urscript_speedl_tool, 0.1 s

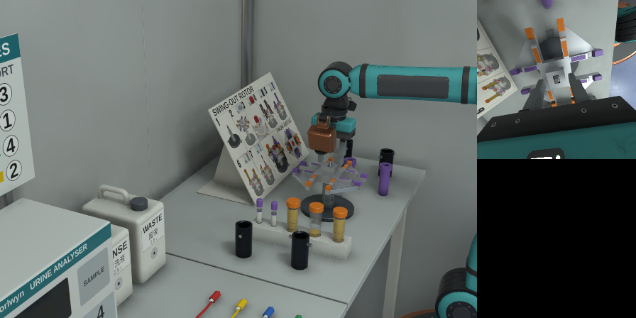R 258 737 1697, 0 100 0, 90 0 -44, 46. Camera 1730, 0 40 92, 100 -1 0

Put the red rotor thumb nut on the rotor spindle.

speedl(in_tool([0.120, -0.070, -0.033, 0.00, 0.00, 0.00]), a=5)
rq_move(137)
